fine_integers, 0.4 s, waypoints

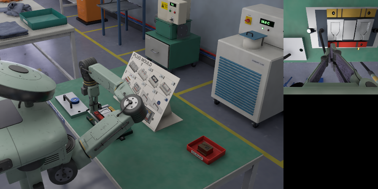R 529 333 98, 2 -1 -100, 0 -100 1, 0. Base. Camera -30 -950 984, 48 72 -50, 83 -56 0
52863,33331,9814,31318,-74,292,0,0,0,0

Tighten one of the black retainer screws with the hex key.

51562,37555,9931,31433,64,101,2,-19,-15,-3
